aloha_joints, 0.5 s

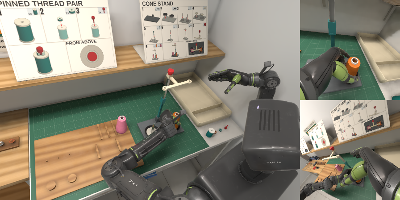R joints 26 51 37 126 98 -93 72, 358 -285 1183, 16 89 -42, 98 -18 0, 96, tips 15 -12 123, 21 106 124, 4 106 125, -13 107 122, -28 104 102. L joints 58 15 -78 106 21 -56 109, 444 -168 898, -3 -74 -67, -100 4 0, 50, tips 15 -3 125, 15 -91 126, 7 -44 73, -10 -40 63, -21 -39 58. Torso joints 379. Base. Camera 43 415 1681, 53 -48 -70, -56 -81 14
[1.006, 0.255, -1.367, 1.855, 0.365, -0.984, 1.904, 0.52, 0.015, -0.003, 0.125, 0.015, -0.091, 0.126, 0.007, -0.044, 0.073, -0.010, -0.040, 0.063, -0.021, -0.039, 0.058, 0.451, 0.887, 0.646, 2.208, 1.707, -1.615, 1.255, 1.00, 0.015, -0.012, 0.123, 0.021, 0.106, 0.124, 0.004, 0.106, 0.125, -0.013, 0.107, 0.122, -0.028, 0.104, 0.102, 0.379, 0.000, 0.000, 0.000]

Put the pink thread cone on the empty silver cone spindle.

[1.061, 0.360, -1.339, 1.992, 0.446, -1.062, 1.923, 0.51, 0.015, -0.002, 0.125, 0.015, -0.091, 0.125, 0.007, -0.043, 0.075, -0.010, -0.040, 0.066, -0.021, -0.039, 0.060, 0.456, 0.892, 0.642, 2.206, 1.709, -1.614, 1.258, 1.00, 0.015, -0.012, 0.123, 0.021, 0.106, 0.124, 0.004, 0.106, 0.125, -0.013, 0.107, 0.122, -0.028, 0.104, 0.102, 0.378, 0.000, 0.000, 0.000]
